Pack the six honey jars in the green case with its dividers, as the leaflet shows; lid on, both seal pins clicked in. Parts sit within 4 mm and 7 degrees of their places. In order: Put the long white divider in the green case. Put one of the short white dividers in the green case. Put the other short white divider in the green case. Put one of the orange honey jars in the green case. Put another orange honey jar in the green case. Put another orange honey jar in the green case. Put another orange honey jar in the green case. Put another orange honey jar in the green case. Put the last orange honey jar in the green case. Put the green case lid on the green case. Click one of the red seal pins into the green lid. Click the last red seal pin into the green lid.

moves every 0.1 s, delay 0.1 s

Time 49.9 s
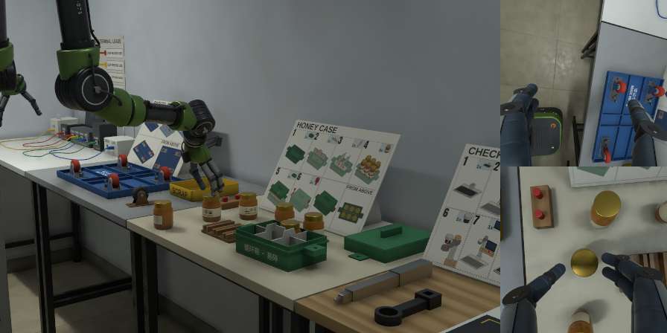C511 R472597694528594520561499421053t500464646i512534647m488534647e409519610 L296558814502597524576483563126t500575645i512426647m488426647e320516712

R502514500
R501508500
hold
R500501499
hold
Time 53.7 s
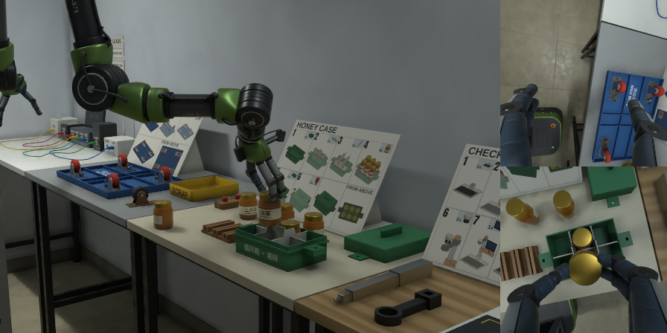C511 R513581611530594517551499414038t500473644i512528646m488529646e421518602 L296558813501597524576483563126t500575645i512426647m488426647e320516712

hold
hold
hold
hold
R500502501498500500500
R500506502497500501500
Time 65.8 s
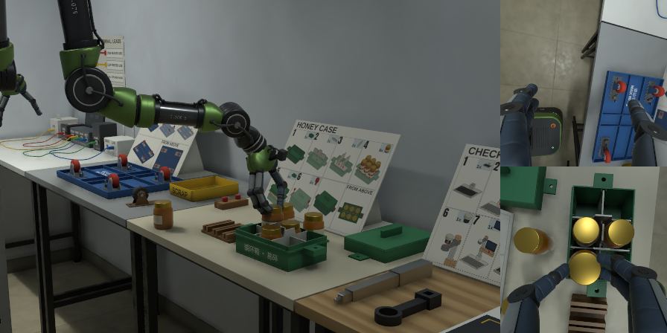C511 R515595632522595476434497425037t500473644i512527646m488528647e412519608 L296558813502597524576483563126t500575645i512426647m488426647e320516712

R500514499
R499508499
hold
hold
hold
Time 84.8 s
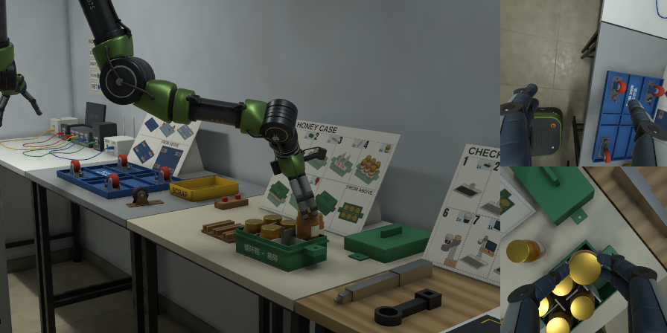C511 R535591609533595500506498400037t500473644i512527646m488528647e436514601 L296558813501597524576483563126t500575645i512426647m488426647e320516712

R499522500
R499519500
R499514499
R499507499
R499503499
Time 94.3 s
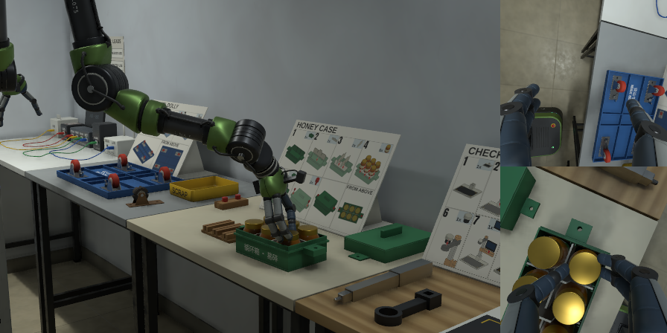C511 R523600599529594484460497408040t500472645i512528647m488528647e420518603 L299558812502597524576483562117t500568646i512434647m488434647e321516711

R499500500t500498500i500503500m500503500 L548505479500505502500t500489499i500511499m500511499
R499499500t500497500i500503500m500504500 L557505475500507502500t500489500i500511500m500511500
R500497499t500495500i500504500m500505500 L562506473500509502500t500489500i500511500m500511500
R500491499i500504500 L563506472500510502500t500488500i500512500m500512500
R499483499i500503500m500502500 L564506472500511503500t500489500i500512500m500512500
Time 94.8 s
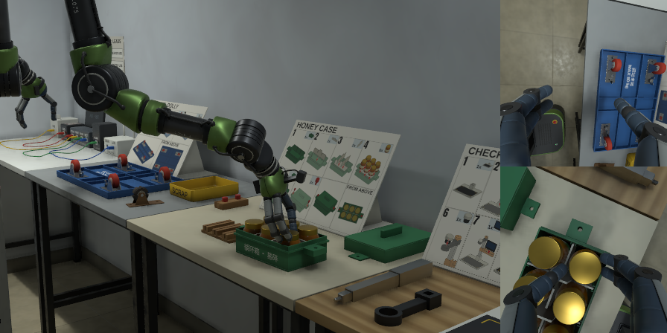C511 R523599599529594485460497408050t500466645i512533647m488534647e419518603 L322561803501597524583486554084t500551646i512450647m488450647e329519698

R499470501499500496500t500498501 L563506472500512503500t500489500i500512500m500512500
R499460502498500491500 L563506472501512503500t500488500i500512500m500512500
R499458501496500486500 L563507472501513503500t500488500i500512500m500512500
R498463499495500484500 L564506473501513503500t500488500i500512500m500512500
R497476498496500487500 L564506473501514503500t500488500i500512500m500512500
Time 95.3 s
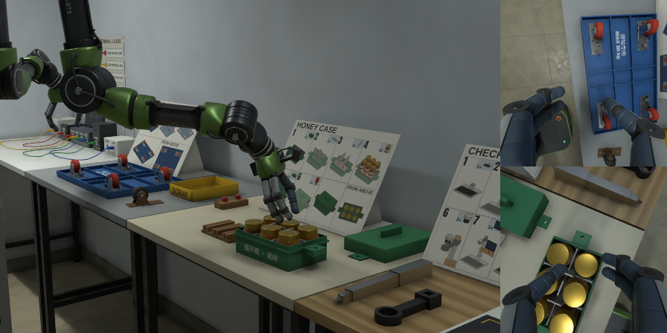C511 R523585600541589481460499408053t500464646i512535647m488534647e409519604 L349564792499597525592491539048t500533646i512468647m488468647e331519686

L564506472501514503500t500488500i500512500m500512500
R498497499499500496500 L564506472501514503500t500491498i500506499m500506499
L564506472501514503500t500497500i500503500m500503500
L564506472501514503500t500493498i500505499m500505499
L563506472501514502500t500485495i500512497m500512497
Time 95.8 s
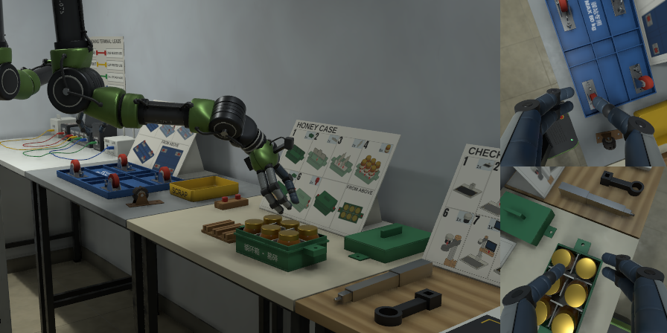C511 R523582599547586479460500408053t500464646i512535647m488534647e405519605 L376566781498597526598496520025t500521645i512479646m488479646e329519682

L563506472502514502500t500497499i500503499m500503499
L563506473502514502500t500505502i500498501m500498501
L564507473502513502500
L564506473501512502500
L564506472501511502500
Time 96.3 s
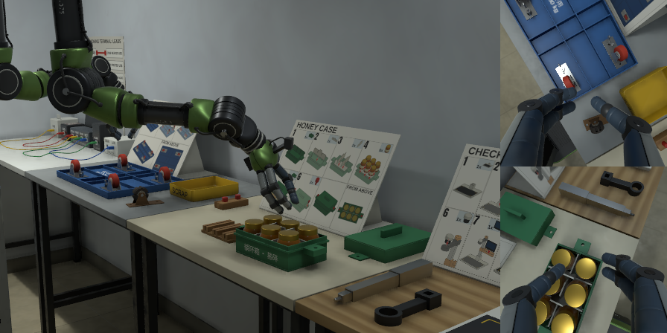C511 R523582599547586479460500408053t500464646i512535647m488534647e405519605 L403569770499596529600500501023t500520645i512481646m488481646e331519687

L563506472501511502500
L561506473501510501500
L557505475501508501500
L546504480501506500500
L534502485501504500500
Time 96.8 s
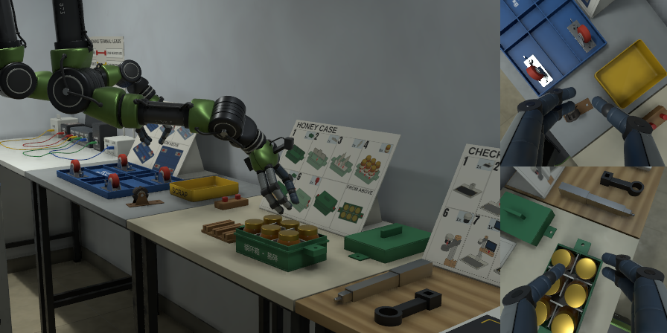C511 R523583599547586479460500408053t500464646i512535647m488534647e405519605 L428572760500595531599504488023t500521645i512481647m488481647e340519695

L519501491
hold
hold
hold
hold
hold
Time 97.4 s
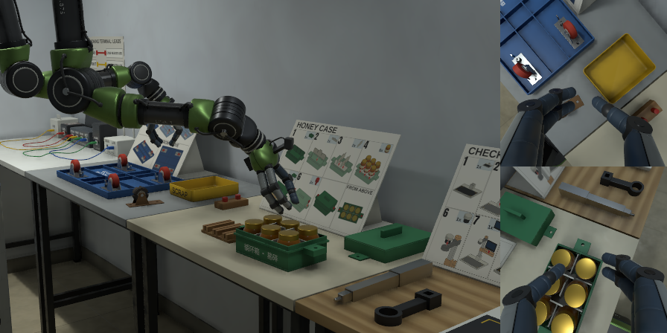C511 R523583599547586479460500408053t500464646i512535647m488534647e405519605 L433572757501595531599504486023t500521645i512481647m488481647e343519696

hold
L498499500
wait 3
B500499499
B501494491
B503483477
B506471460
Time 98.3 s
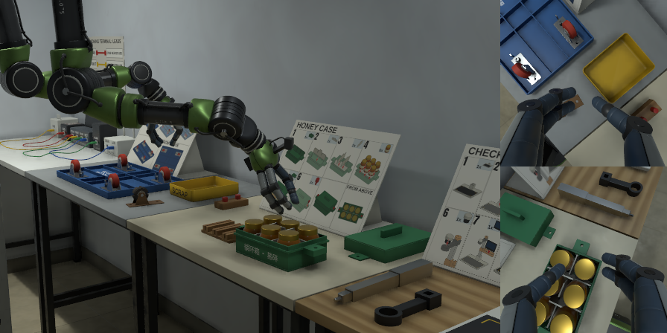C511 R523582595547585478458500409053t500464646i512535647m488534647e407519601 L436572755502595531599503484023t500521645i512481647m488481647e347519694

B507461447
B507455438
B508452433
B508452433
B507456439
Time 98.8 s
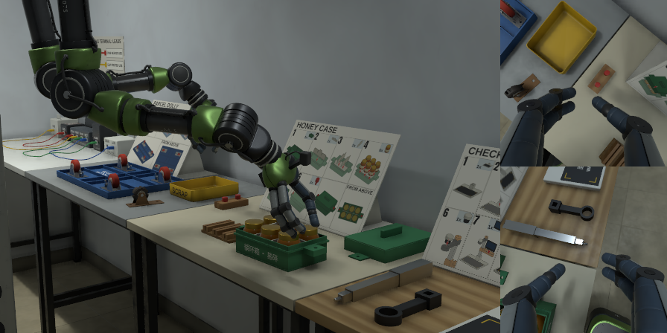C511 R529583542541586469439500420053t500464646i512535647m488534647e416519573 L479572718508595530593504463023t500521645i512481647m488481647e379519677

B505464449
B504474462
B503485478
B504494490
B510497490
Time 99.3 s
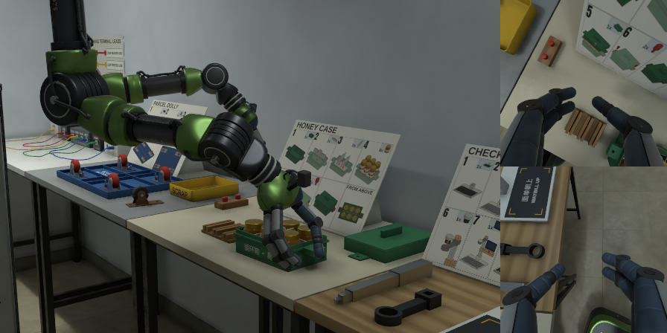C511 R525583507536586464429500430053t500464646i512535647m488534647e417519558 L501572688512595529586504450023t500521645i512481647m488481647e394519665

B520495480
B531490467
B541486457
B548483451
B551482446
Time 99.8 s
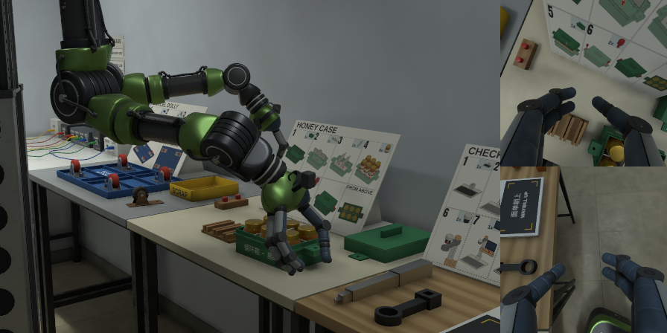C511 R528582493532585459421500439053t500464646i512535647m488534647e430519553 L525572675516595527580503440023t500521645i512481647m488481647e421519663

B552481444
B552482445
B548483448
B542485454
B534488464
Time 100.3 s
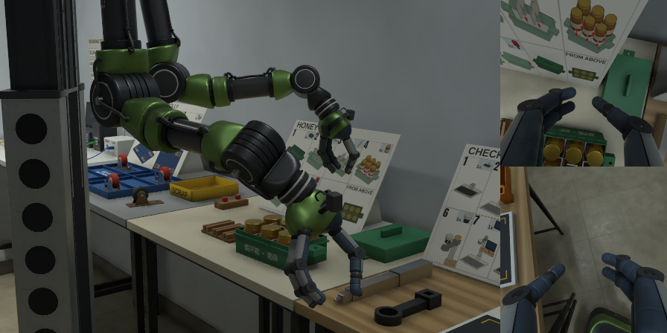C511 R532583463523586454410500456053t500464646i512535647m488534647e447519542 L566572642521595523566504425023t500521645i512481647m488481647e459519652

B524492474
B513496486
hold
hold
hold
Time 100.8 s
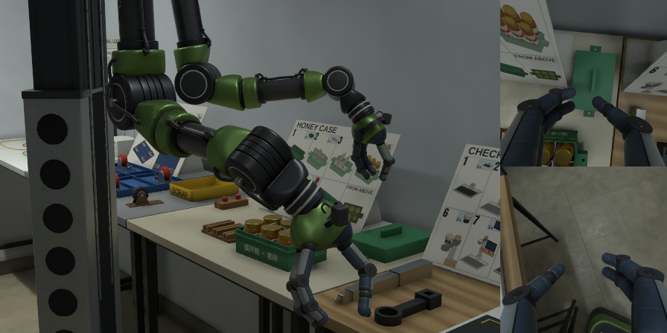C511 R532583453520586453408500462053t500464646i512535647m488534647e451519539 L577572629522595522561504421023t500521645i512481647m488481647e468519648

hold
hold
hold
hold
hold
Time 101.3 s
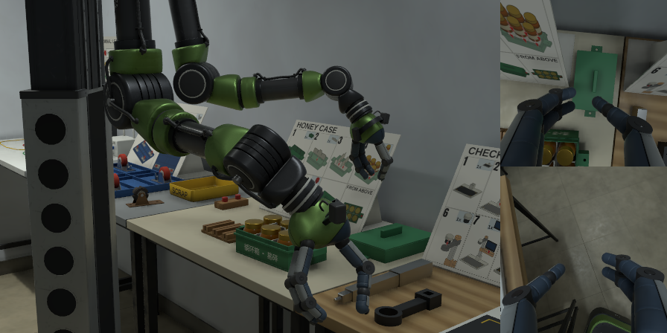C511 R532583453520586452408500462053t500464646i512535647m488534647e451519539 L577573629522595522561504421023t500521645i512481647m488481647e469519648

hold
hold
hold
hold
hold
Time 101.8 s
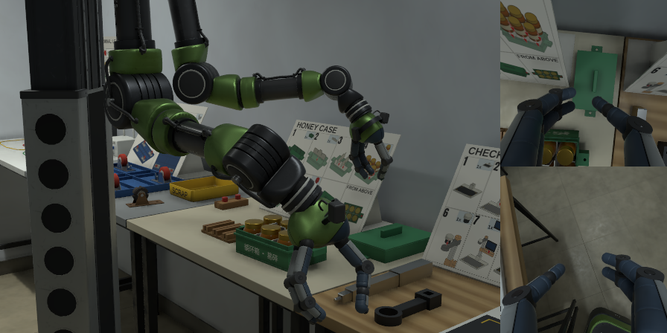C511 R532582453520586452408500462053t500464646i512535647m488534647e451519539 L577572630522595522561504421023t500521645i512481647m488481647e469519648

L503508500
L508518499
L515533497
L521544496
L522552495
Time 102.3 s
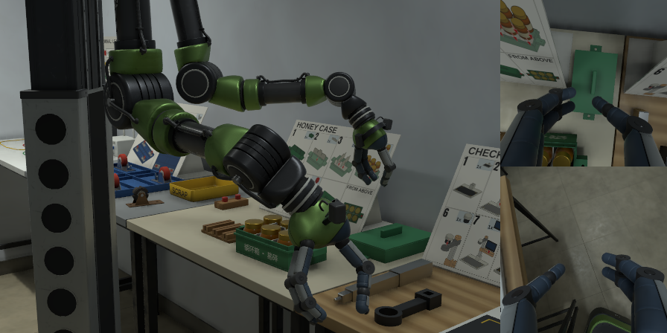C511 R532582453520586452408500462053t500464646i512535647m488534647e451519539 L580579629522595522561504421023t500521645i512481647m488481647e474518647

L521552496
L514544497
L507533499
L502519500
L500509500
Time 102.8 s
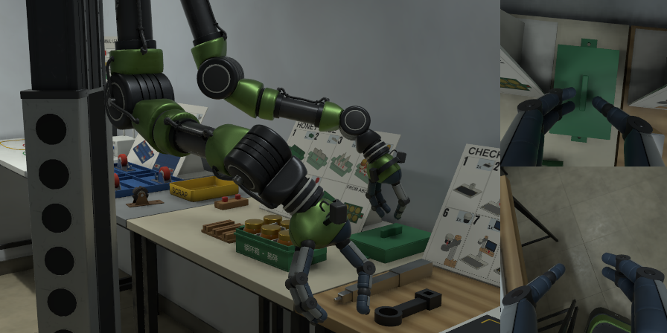C511 R532583453520586452408500462053t500464646i512535647m488534647e451519539 L587598627522595522561504421023t500521645i512481647m488481647e485515645

hold
hold
hold
hold
hold
L499504502
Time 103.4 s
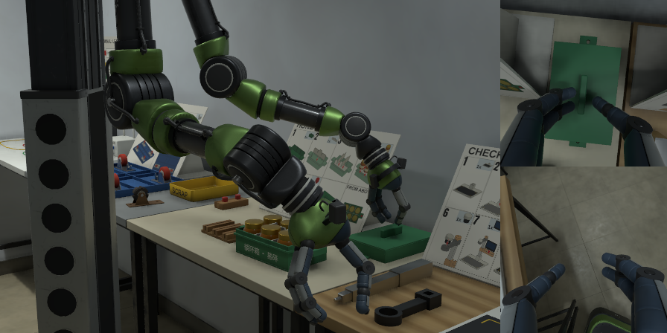C511 R532583453520586452408500462053t500464646i512535647m488534647e451519539 L588600627522595522561504421023t500521645i512481647m488481647e485515645

L499510503
L500514503
L501515503499501499500
L502514503
L501512503
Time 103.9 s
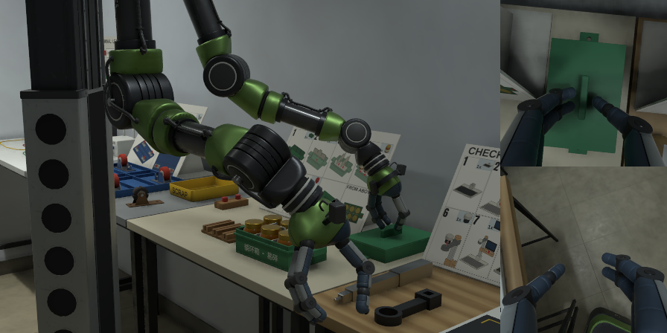C511 R532583453520586452408500462053t500464646i512535647m488534647e451519539 L588605628523595521561503421023t500521645i512481647m488481647e488514645

L500507502500500500500
L499503501
hold
Lm500499500
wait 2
Lt500495500i500505500m500504500
hold
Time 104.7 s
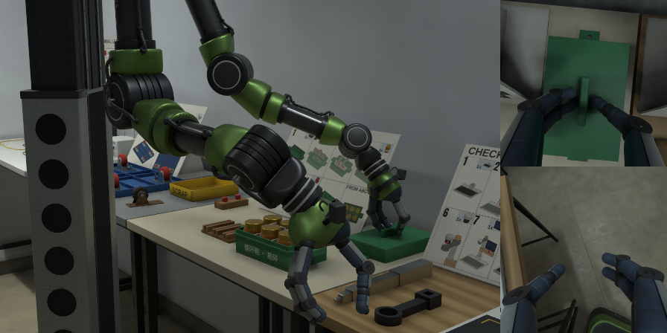C511 R532583453520586452408500462053t500464646i512535647m488534647e451519539 L588607629523595521561503421023t500521645i512481647m488481646e490513644

Lt500495500i500505500
Lt500495500i500505500m500504500
Lt500495500i500505500m500504500
Lt500495500i500505500
Lt500501500i500501500m500504501
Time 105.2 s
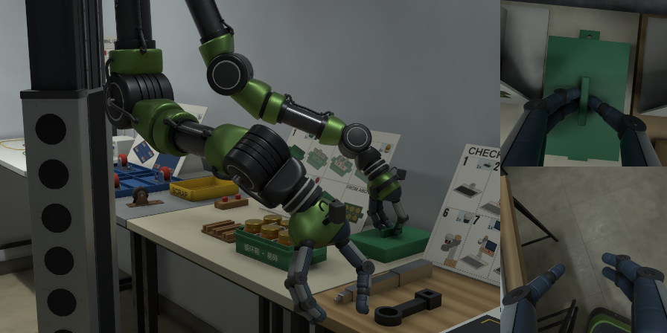C511 R532583453520586452408500462053t500464646i512535647m488534647e451519539 L588607628523595521561503421011t500514646i512487647m488485646e489513644

Lt500501499m500504500
Lt500498499i500502499m500499500
Lt500485494i500511496m500506497
Lt500474487i500519491m500515493
Lt500469481i500525487m500522489
L499495501t500473484i500523488m500520490
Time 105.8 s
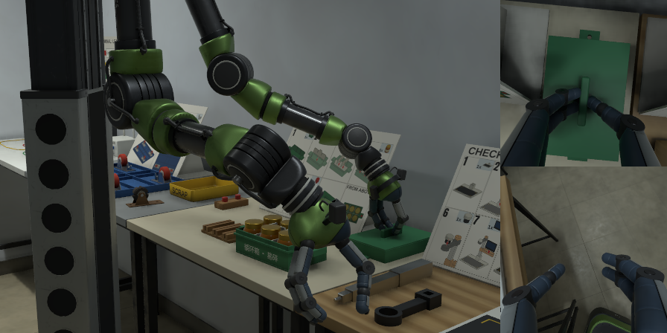C511 R532583453520586452408500462053t500464646i512535647m488534647e451519539 L588607628523595521561503421006t500511645i512488647m488488646e490513644

L499486500t500479489i500519491m500515493
L496474497500501500500t500480490i500519492m500515494
L491462491500503500500
L482454485500508500500t500479489i500520491m500517493
L473451479500514500500t500476487i500522489m500519491
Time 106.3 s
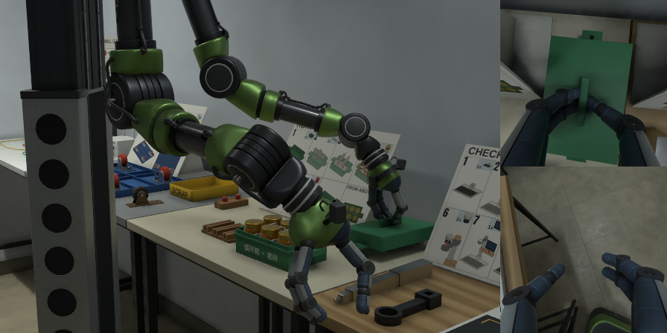C511 R532583453520586452408500462053t500464646i512535647m488534647e451519539 L586596626523595520558503419006t500511644i512488647m488488646e482516645

L464454475500520499500t500474485i500525488m500522490
L457459473500525499500t500472484i500526487m500523489
L452465473500529499500
L447471474500532499500
L444477477500534499500
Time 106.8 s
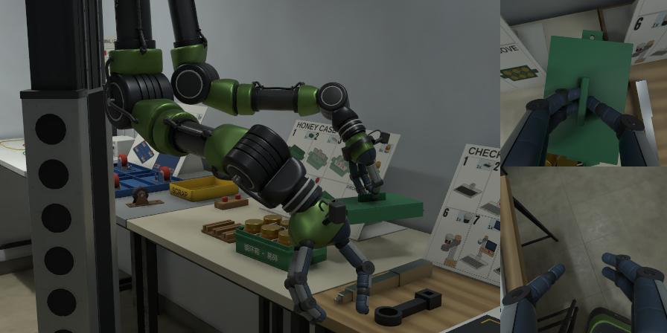C511 R532583453520586452408500462053t500464646i512535647m488534647e451519539 L569580615530595511526503404006t500511644i512488647m488488646e464519648

L442483480500535499500
L441488485501535499500
L440494489501536500500
L440499493501536501500
L440504498501536501500
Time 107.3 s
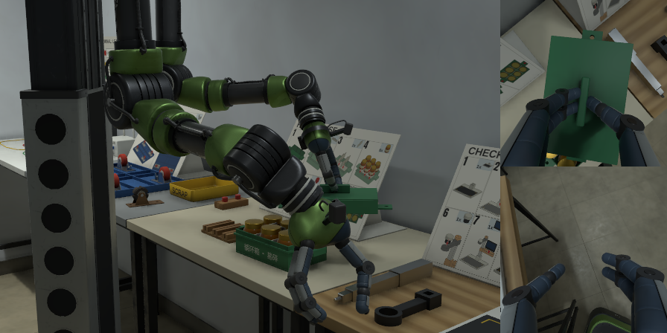C511 R532582453520586452408500462053t500464646i512535647m488534647e451519539 L545575608533594496476504403006t500511644i512488647m488488646e448519653

L441509504501535501500
L442513511501535502500
L449516517501533502500
L460517522501529501500
L474517521501522501500
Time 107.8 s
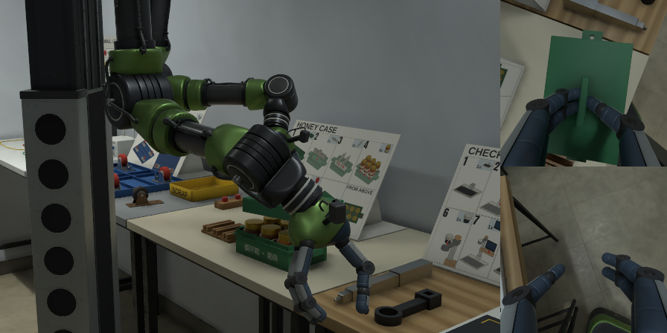C511 R532582453520586452408500462053t500464646i512535647m488534647e451519539 L523580612527595483434506425006t500511644i512488647m488488646e436517655

L486516515501514501500
L494512507
L498507503500503500500
Lt500473485i500526486m500523488
hold
